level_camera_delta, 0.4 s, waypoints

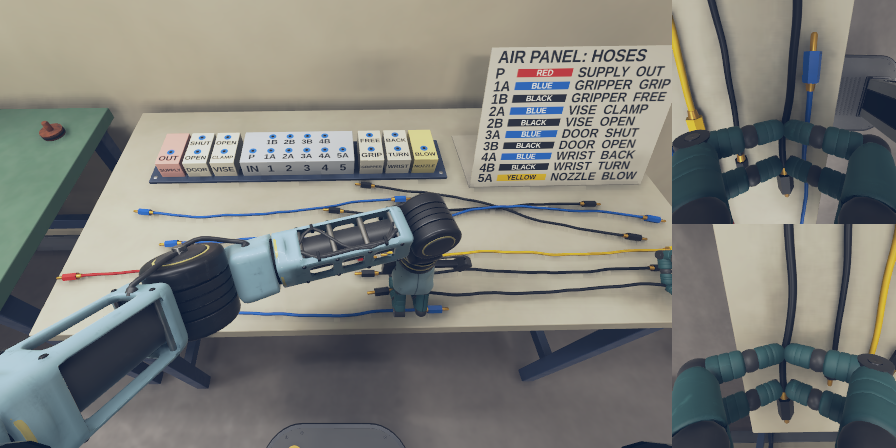R 635 584 264, 0 100 0, -1 0 100, 0, tips 19 -7 108, 19 7 109, -19 9 109, -19 -9 109. L 123 583 256, 0 100 0, 1 0 -100, 0, tips 19 7 108, 19 -7 108, -19 -9 108, -19 8 108. Base. Head 0 54. Camera 611, 0 81 58, 100 0 0

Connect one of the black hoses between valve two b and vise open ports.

R498450499t500514487i500480480m500479479r500521479 L501451500500500500500t500487488i500519482m500520481r500481481 B500500500
